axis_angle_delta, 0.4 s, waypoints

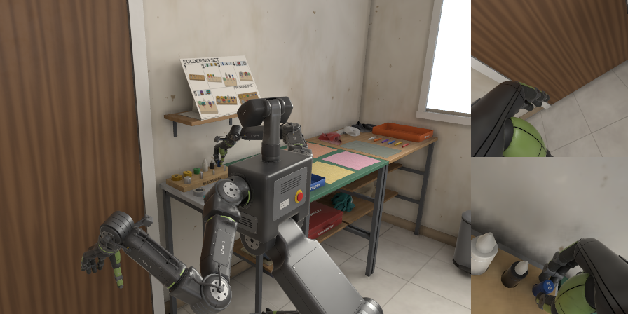R 641 -379 52, 10 2 -99, 97 -21 9, 11, tips 15 32 125, 23 59 125, 7 58 125, -10 42 60, -21 40 54. L 156 569 65, 0 0 -100, -100 0 0, 96, tips 15 12 123, 21 -106 124, 4 -106 125, -13 -107 122, -28 -104 102. Base. Camera -716 1004 711, 63 -71 -31, -75 -67 0

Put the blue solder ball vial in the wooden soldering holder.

right position: 0.0 0.0 -0.1; rotation: -0.14 0.98 0.10 0.1; gripper: 1.8; thumb: 0.0 -0.5 0.0; index: 0.0 0.4 0.0; middle: 0.0 0.4 0.0; ring: 0.0 0.0 0.0; little: 0.0 0.0 0.0
left position: 0.0 0.0 0.0
base: 0.0 0.0 0.0
